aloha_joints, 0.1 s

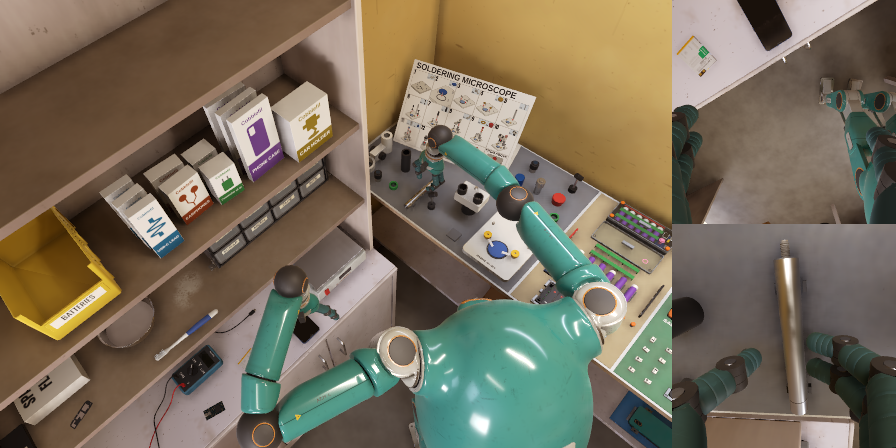R joints 110 17 -74 22 -89 81 -2, 690 -40 59, 11 9 -99, -86 -50 -14, 35, tips 0 -26 145, 12 25 146, -12 25 147. L joints 125 138 -81 138 -63 104 -62, 223 421 205, 0 0 -100, 0 -100 0, 126, tips 0 75 145, 12 -74 147, -12 -74 147. Torso joints 430. Base. Camera -253 332 1350, 55 -3 -84, -19 -98 -9
[2.173, 2.416, -1.410, 2.404, -1.100, 1.810, -1.075, 1.00, 0.000, 0.075, 0.145, 0.012, -0.074, 0.147, -0.012, -0.074, 0.147, 1.921, 0.303, -1.292, 0.389, -1.550, 1.418, -0.039, 0.27, 0.000, -0.026, 0.145, 0.012, 0.025, 0.146, -0.012, 0.025, 0.147, 0.430, 0.000, 0.000, 0.000]

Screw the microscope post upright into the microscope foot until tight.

[2.173, 2.416, -1.410, 2.404, -1.100, 1.810, -1.075, 1.00, 0.000, 0.075, 0.145, 0.012, -0.074, 0.147, -0.012, -0.074, 0.147, 1.893, 0.305, -1.296, 0.401, -1.553, 1.392, -0.067, 0.28, 0.000, -0.026, 0.146, 0.012, 0.025, 0.146, -0.012, 0.026, 0.147, 0.430, 0.000, 0.000, 0.000]
